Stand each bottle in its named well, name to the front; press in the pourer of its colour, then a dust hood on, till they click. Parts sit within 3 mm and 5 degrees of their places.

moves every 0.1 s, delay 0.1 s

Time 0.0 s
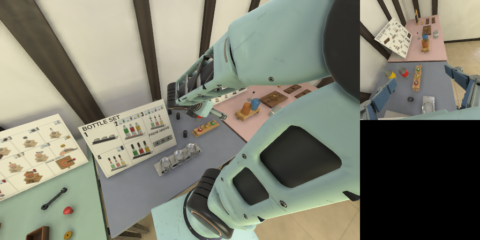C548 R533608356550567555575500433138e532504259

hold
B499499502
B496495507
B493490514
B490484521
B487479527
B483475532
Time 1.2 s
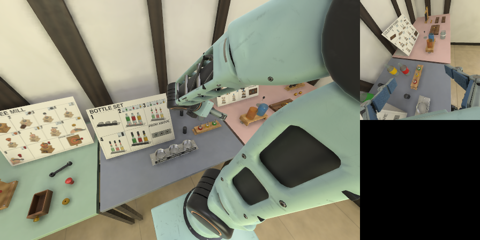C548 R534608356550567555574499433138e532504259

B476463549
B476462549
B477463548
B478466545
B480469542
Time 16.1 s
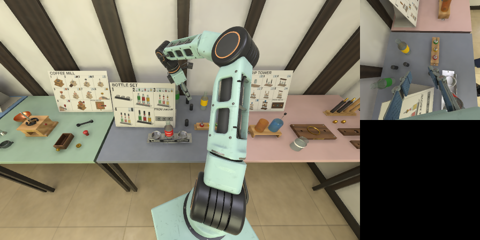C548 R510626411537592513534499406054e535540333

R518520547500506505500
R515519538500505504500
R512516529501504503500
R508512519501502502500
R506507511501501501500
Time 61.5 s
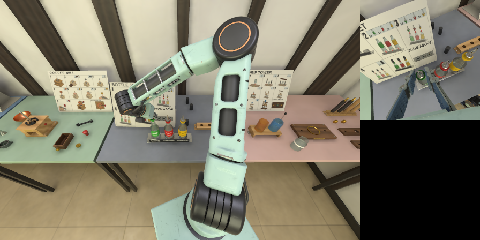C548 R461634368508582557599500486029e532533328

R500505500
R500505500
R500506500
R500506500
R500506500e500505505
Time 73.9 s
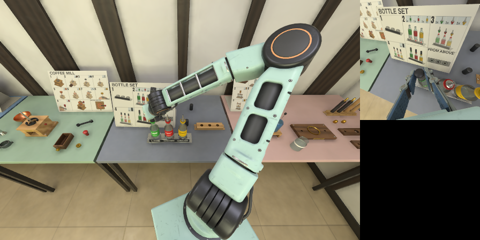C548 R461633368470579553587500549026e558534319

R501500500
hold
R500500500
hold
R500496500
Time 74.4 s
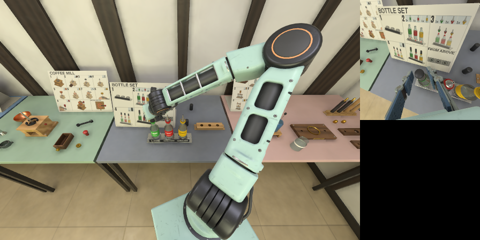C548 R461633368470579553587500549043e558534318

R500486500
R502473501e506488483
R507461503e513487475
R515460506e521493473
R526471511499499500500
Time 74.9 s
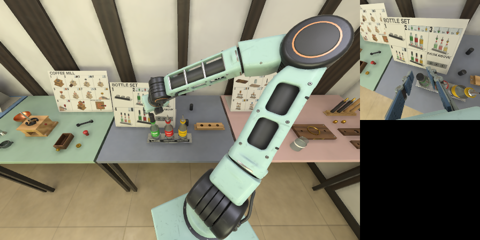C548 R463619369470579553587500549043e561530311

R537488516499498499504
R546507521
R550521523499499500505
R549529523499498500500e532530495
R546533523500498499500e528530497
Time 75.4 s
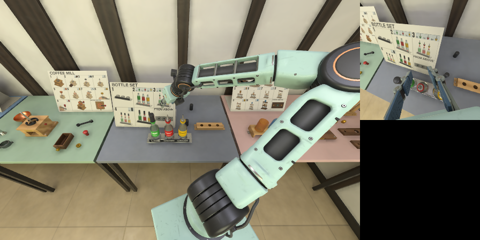C548 R486620379469581550585501552049e579537301

R544536523500499499500e523529498
R544538523499499499504e521529499
R542540522499499499500e518530501
R536544518499499499500e515530504
R525548509500499499503e511529506
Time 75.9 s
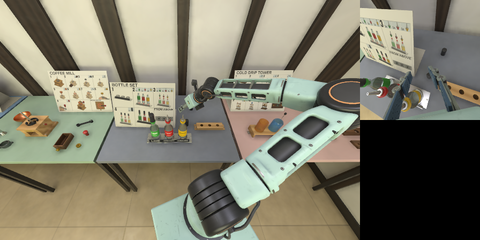C548 R509641391468582548584501555053e592554301

R516548501500499498500e508526507
R506541496500499499500e505522507
R501532495499499499500e503518507
R499522496e501513506
R499513498
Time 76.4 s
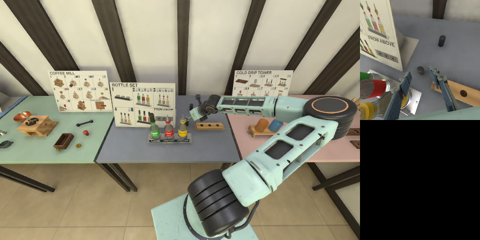C548 R515663391468583546582500557056e597568304

R499505499
hold
hold
R497509504
R494519509500500500495
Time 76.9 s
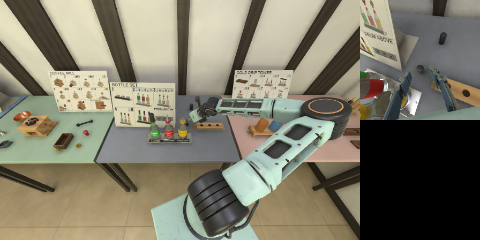C548 R514665391468583546582500557056e597570305

R493522510500501500500
R494520509500502500488
R495515507500502500500
R496510505500501500469
R499504502500499500500
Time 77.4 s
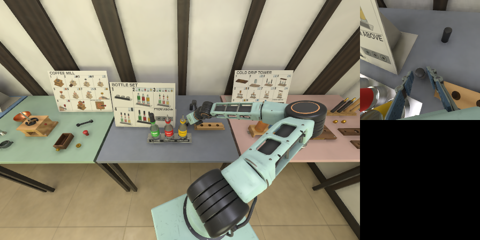C548 R511675396469583547583500555041e594579312

R500501501501498500500
hold
hold
hold
R500490500e500493498
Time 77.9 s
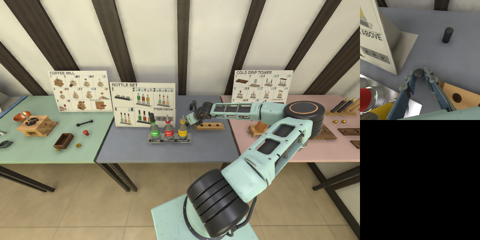C548 R511676396468583547583500556026e594579313

R500478500e500484495
R500464498e498472492
R499454497e498466488
R498447495e498463484
R498444494e498465481
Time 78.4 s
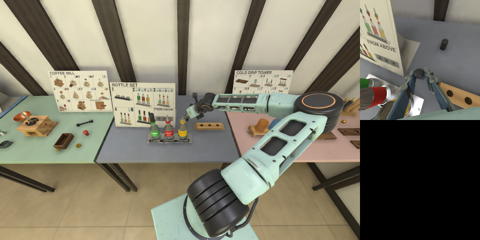C548 R511659395469583547583500556026e593569309

R499444494e498470480
R499444493e499474479
R496447485e500476476
R494451475
R491461466
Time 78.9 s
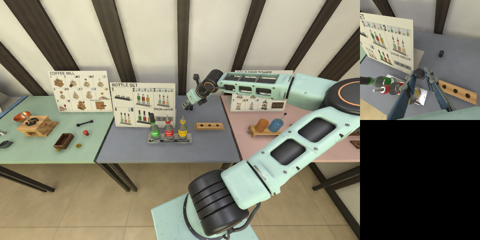C548 R509629389469583547583499556026e593552298

R490473462
R490486465
R492495471
R494501480499499501500
R496504487
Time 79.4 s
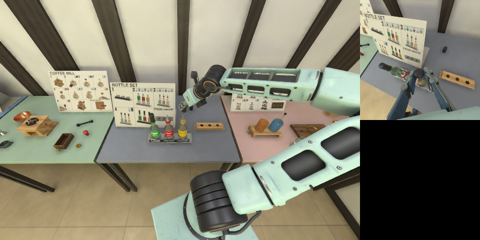C548 R505618371469583547583499556026e592542283

R498508494
R499511498
R500510500
R500507501
R501504500
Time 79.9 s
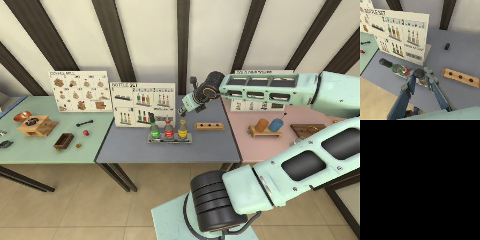C548 R504623369468583546582500557026e592542282

hold
R500500500
hold
hold
R500502499
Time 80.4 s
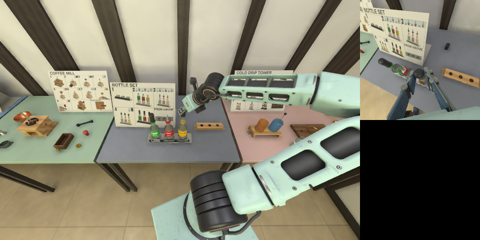C548 R504624369468583546582500557026e592542283

R499504498
R499505498
R500505500
R500506500
R500506500
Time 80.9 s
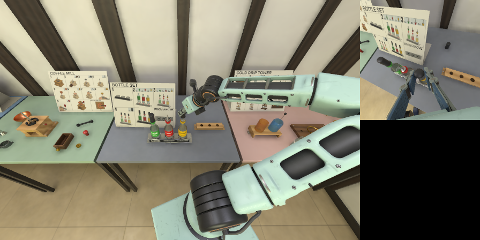C548 R504626368468583546582500557026e592542283

R500505500
R500505500
R500506500
R500506500e501503503
R500505499e501503502
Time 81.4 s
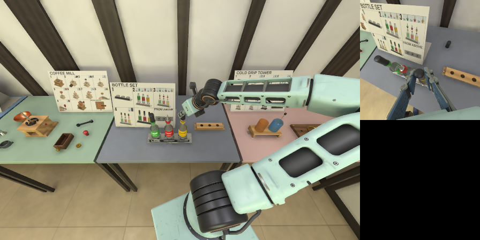C548 R504629368468583546582500557026e592542284

R500505499e500501502
R500506500e500501503
R500506500
R500505500
R500505500
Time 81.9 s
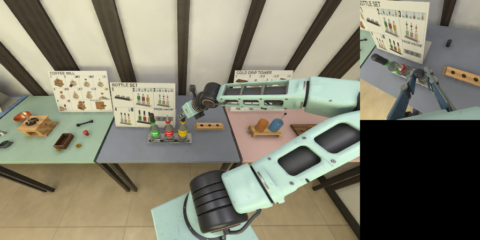C548 R504632368468583546582500557026e592543286

R500506500
R500506500
R500507500
R500509500
R500512500
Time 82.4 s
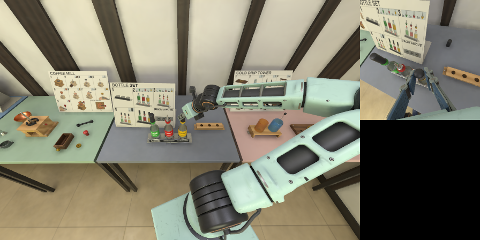C548 R504634369468582547582500557026e592544287

R500514500
R500500501499500500500
hold
R499500501
hold
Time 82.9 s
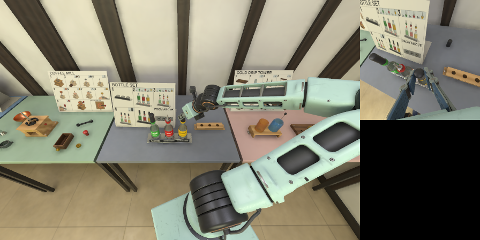C548 R504634368467582547582500557026e592543286

hold
hold
R500500499499500499517
hold
hold
hold
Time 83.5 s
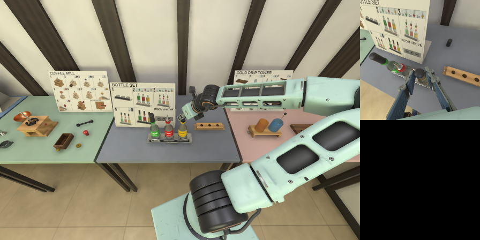C548 R504634368468583546582500557038e591543287

R501495500
R500485501500501500500
R500472503500502500500
R501458507500504500500e499493488
R502453514500505501500
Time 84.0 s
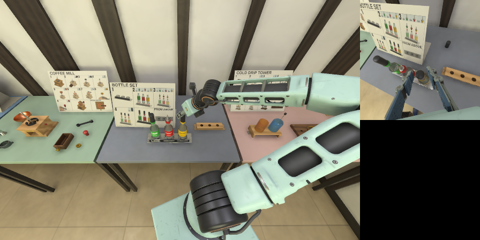C548 R504627369469583547583500556043e591541284

R502462526500507501500
R504480538500508500504
R506503547501509500500
R509520552502511500506
R510532550501511500500e482503539
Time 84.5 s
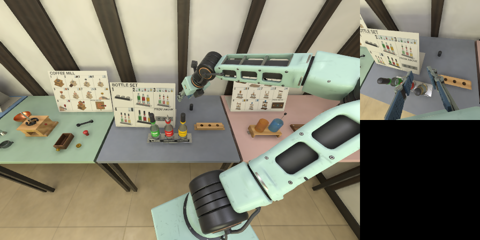C548 R506613385475583550590500544047e585537290

R511539546501511500500e486511540
R513545544502512500500e487516539
R514548540502512500504e489521538
R515549537502511500500e492527536
R516549534502511500500e493531533
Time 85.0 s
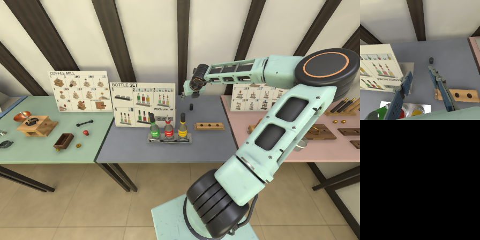C548 R512634410486582555597500524054e577544312

R517551531501511500503e494535531
R515547527501510500500e495535527
R511539522501509500500e494531522
R506530517501507500500e494525517
R502521512501504500500
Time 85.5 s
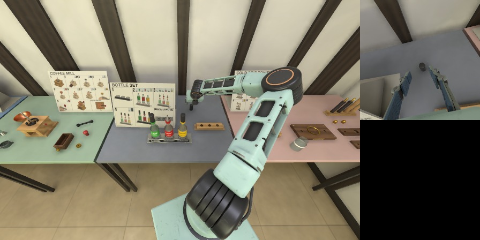C548 R520659427497581558600500505056e574561327

R501513507501502500500
R501506502
hold
hold
R500509506
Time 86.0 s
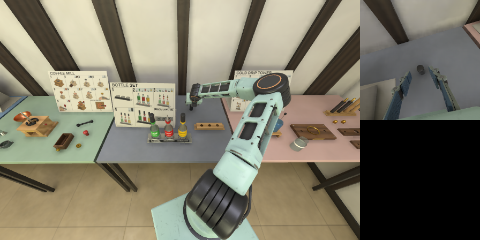C548 R520665430499581559600500501056e572567331

R501517512500501500495
R501521513
R501518511500502500487
R500514508
R500509506500500500469
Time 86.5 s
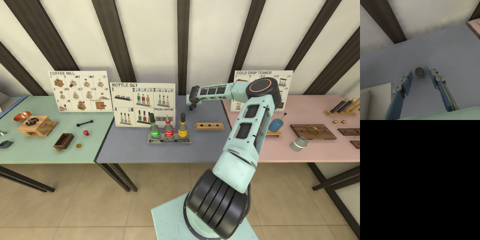C548 R521673435500581559600500499046e569574335

R500505503500499500500
R501501501500498500500
hold
hold
hold
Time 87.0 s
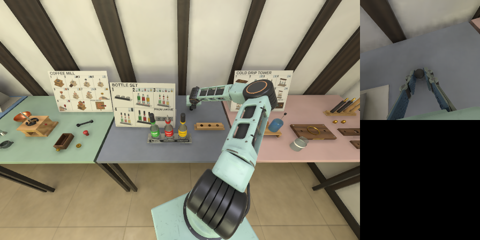C548 R521676437499581559600500500026e569576336

R499489499
R499477498e503486494
R497464492500498500500e506477489
R493456485500496500500e506467484
R488454474500495500500e507462479
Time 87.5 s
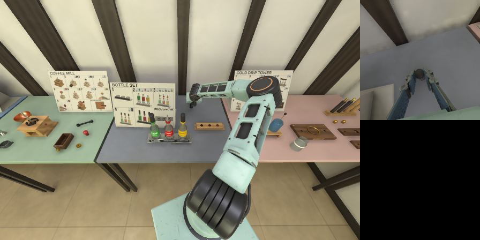C548 R520667435499581559600500502025e570570333

R483459464500495500500e507463476
R481466457500494500500e507466475
R479472452499493500500e506468474
R478475450499493500500e504470474
R478475452499494500500e501471474
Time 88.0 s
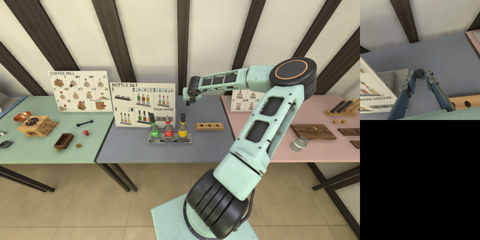C548 R512646415493580559599500512025e574550320

R477471455499494500500e498470473
R475467459499494500500e495470472
R472466460499494500500e493472472
R470468460499493500500e492475473
R470474460499494501500e493479477
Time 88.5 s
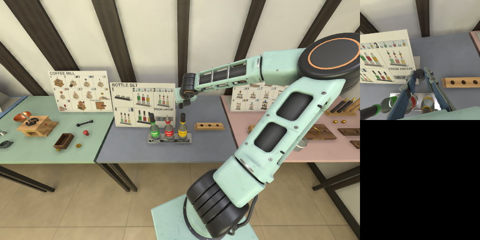C548 R499629391487581558597499523025e573533305

R472480461499494501500e495484481
R475486466500495500500e496489486
R480493473500496500500e496493492
R485498481499497501500
R491501488
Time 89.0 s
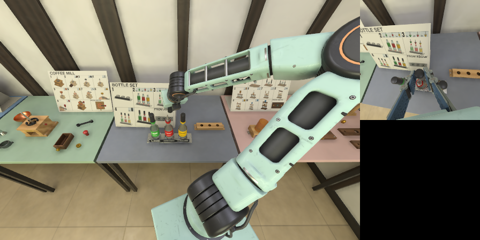C548 R485619372481581556595499533025e569525295

R496506494
R498510498500499500500
R499510500
R500507500
R500504500
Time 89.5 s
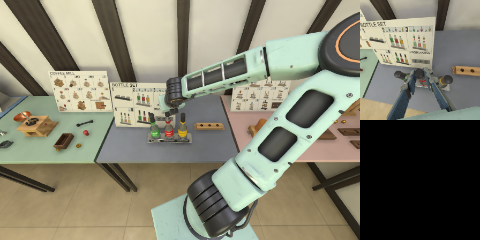C548 R483623368480581555594500535025e568525297

hold
hold
hold
R500501500
R499503500
R499505499
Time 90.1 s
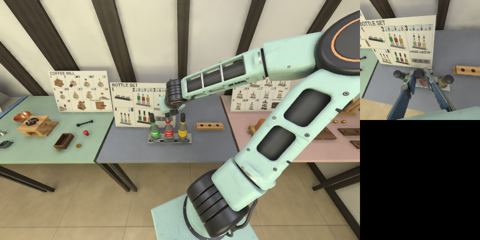C548 R483624368480581555594500535025e567525297

R500505499
R500505500
R500506500
R500506500
R500506500
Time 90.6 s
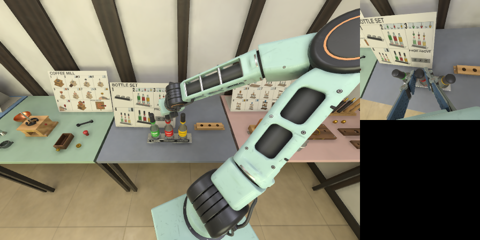C548 R482627368480581555594500535025e566525299

R500506500
R500506500
R500505499
R500505500
R500506500
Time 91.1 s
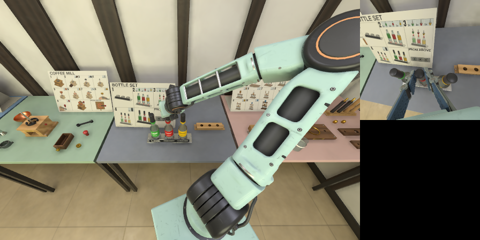C548 R482630368480581555594500535025e566526301

R500506500
R500505500
R500505500
R500506500
R500506500
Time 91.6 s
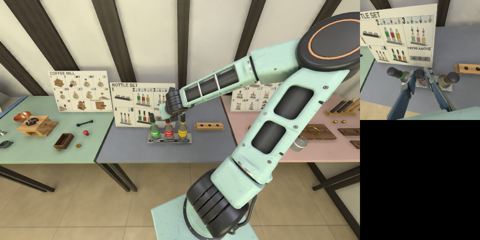C548 R482633368480581555594500535025e566528304

R500508500
R500510500
R500512500
R499501501500500500500
R500501501499500500500
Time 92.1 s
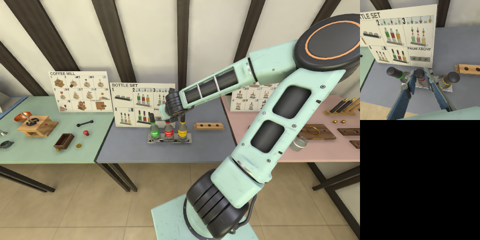C548 R482633369479580557594500535025e565528306

hold
hold
hold
hold
R500501500499500500518
R500501499
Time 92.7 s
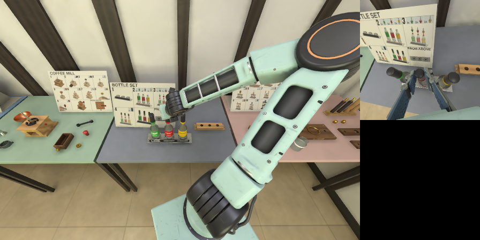C548 R482633368479580556594500535026e566528304

hold
hold
R500499500
R500490501
R500478501e500489483
